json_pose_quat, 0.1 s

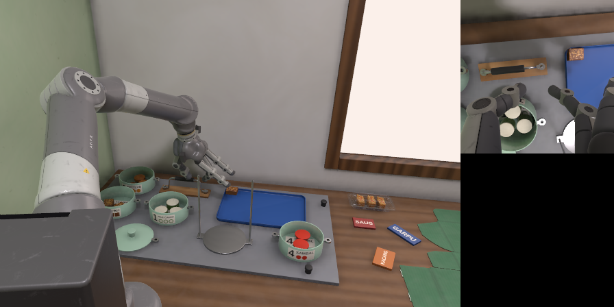R 783 -172 118, 23 -14 -96, -39 -92 4, 40, tips 0 -32 176, 30 123 159, 0 31 178, -30 125 157. Base. Camera -344 -183 777, 89 -9 -45, -9 -100 1
{"arm": {"position": [0.783, -0.172, 0.118], "rotation": [0.046, 0.972, -0.195, 0.126], "gripper": 0.040, "thumb": [0.000, -0.032, 0.176], "index": [0.030, 0.123, 0.159], "middle": [0.000, 0.031, 0.178], "ring": [-0.030, 0.125, 0.157]}, "base": [0.000, 0.000, 0.000]}

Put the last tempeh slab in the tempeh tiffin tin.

{"arm": {"position": [0.797, -0.223, 0.117], "rotation": [0.035, 0.972, -0.201, 0.119], "gripper": 0.047, "thumb": [0.000, -0.037, 0.176], "index": [0.030, 0.125, 0.157], "middle": [0.000, 0.034, 0.178]}}
